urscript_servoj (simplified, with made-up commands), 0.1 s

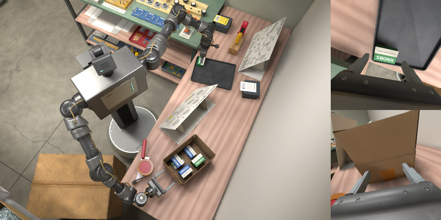R joints 64 15 -125 37 42 58 -86, 623 -46 865, -5 97 -23, 100 5 0, 90. L joints 90 123 -110 94 -69 -1 -83, 63 724 871, 0 0 -100, 59 -81 0, 91. Torso joints 764. Base. Camera 753 -124 2342, -32 22 -92, 60 80 -2
right: servoj([1.1225, 0.2571, -2.1746, 0.6432, 0.7305, 1.0128, -1.5027])
right: rq_move(47)
left: servoj([1.5636, 2.1475, -1.9281, 1.6377, -1.2064, -0.0211, -1.4563])
left: rq_move(44)
set_torso([0.764])
set_base([0.000, 0.000, 0.0000])

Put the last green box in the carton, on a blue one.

right: servoj([1.1199, 0.2559, -2.1709, 0.6393, 0.7302, 1.0158, -1.5037])
left: servoj([1.6327, 2.1256, -2.0782, 1.5880, -1.1150, -0.0412, -1.4719])
set_base([0.000, 0.000, -0.0002])
